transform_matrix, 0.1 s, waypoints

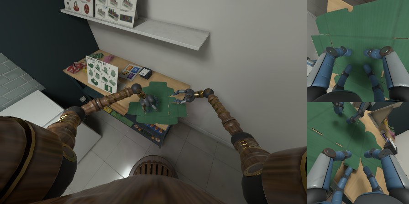R 736 -164 60, 16 85 -50, 98 -19 0, 60, tips 0 -40 179, 40 0 179, 0 39 179, -42 2 180. L 614 47 33, 0 -46 -89, -71 62 -32, 59, tips 0 39 178, 39 0 179, 0 -40 179, -39 2 178. Base. Head 5 55. Camera 106 4 858, 57 5 -82, 9 -100 0
right matrix: 0.093 0.982 0.164 0.736 0.491 -0.188 0.851 -0.164 0.866 0.001 -0.500 0.060; gripper: 0.060; thumb: 0.000 -0.040 0.179; index: 0.040 0.000 0.179; middle: 0.000 0.039 0.179; ring: -0.042 0.002 0.180
left matrix: -0.701 -0.714 -0.003 0.614 -0.634 0.625 -0.456 0.047 0.327 -0.317 -0.890 0.033; gripper: 0.059; thumb: 0.000 0.039 0.178; index: 0.039 0.000 0.179; middle: 0.000 -0.040 0.179; ring: -0.039 0.002 0.178
base: 0.000 0.000 0.000
head: 0.086 0.959

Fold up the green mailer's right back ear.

right matrix: 0.079 0.982 0.171 0.735 0.413 -0.188 0.891 -0.150 0.908 0.000 -0.420 0.067; index: 0.039 0.000 0.179; ring: -0.035 -0.003 0.178
left matrix: -0.700 -0.715 0.006 0.612 -0.637 0.620 -0.459 0.047 0.324 -0.324 -0.889 0.022; gripper: 0.075; thumb: 0.000 0.055 0.184; index: 0.040 0.000 0.179; ring: -0.050 0.004 0.182
base: 0.000 0.000 -0.001
head: 0.081 0.961
